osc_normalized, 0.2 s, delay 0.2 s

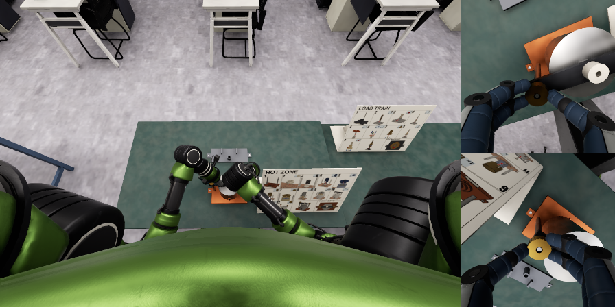R 302 -72 192, 0 0 -100, -65 76 1, 21, tips 0 -20 144, 12 18 146, -12 18 146. L 300 84 193, 0 1 -100, -45 -90 -1, 21, tips 0 20 144, 12 -18 146, -12 -18 146. Base. Head 0 66. Camera 92 1 968, 41 0 -91, 0 -100 0

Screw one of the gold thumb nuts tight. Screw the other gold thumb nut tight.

[-0.003, -0.001, 0.001, 0.000, 0.000, 0.000, 0.90, 0.000, -0.017, 0.008, 0.000, 0.009, 0.002, 0.000, 0.007, 0.001, -0.002, -0.001, 0.001, 0.000, 0.000, 0.000, 0.90, 0.000, 0.013, 0.004, 0.000, -0.013, 0.001, 0.000, -0.017, 0.004, 0.000, 0.000, 0.000, 0.000, 0.000]
